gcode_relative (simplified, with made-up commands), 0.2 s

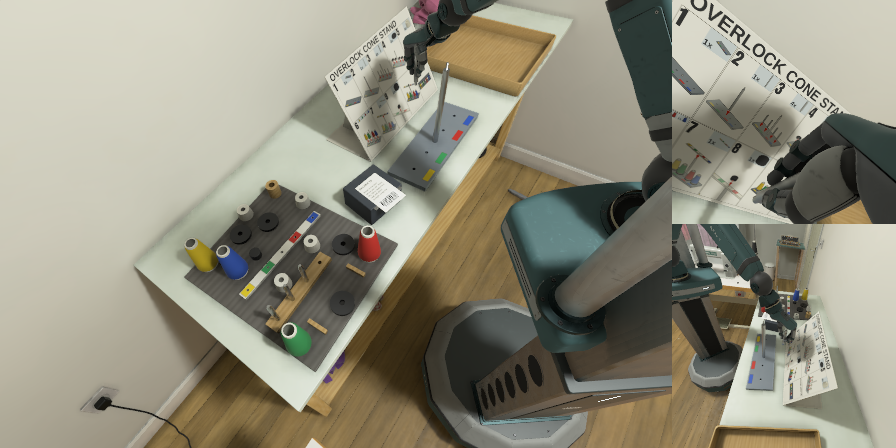R 650 269 1017, 1 -5 -100, 89 46 -1, 4, tips 16 36 124, 21 55 125, 4 55 126. Base. Camera -231 465 1636, 55 7 -83, -5 -99 -11

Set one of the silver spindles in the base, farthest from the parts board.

G91 G1 X9.8 Y-43.2 Z-12.8 A-0.1 B0.0 C-3.4 S0.0
